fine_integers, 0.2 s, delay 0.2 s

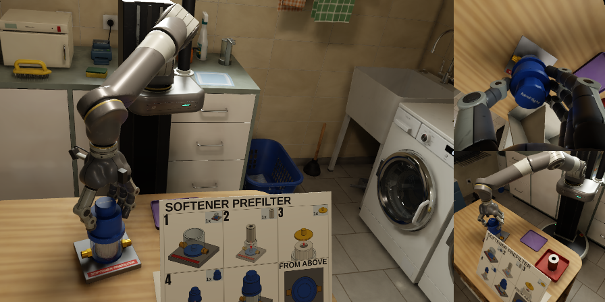R 673 -299 151, 0 0 -100, -56 83 0, 70, tips 0 -46 176, 30 37 177, 0 47 178, -30 37 177. Camera 1481 -435 814, -76 42 -49, 42 90 13
67335,-29898,15057,9167,-30027,-15,7012,0,-4612,17552,3034,3740,17750,0,4730,17798,-3034,3675,17742

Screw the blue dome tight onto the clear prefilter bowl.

67489,-29926,14843,9306,-29984,-23,7352,0,-4849,17571,3034,3975,17755,0,4977,17796,-3034,3909,17747
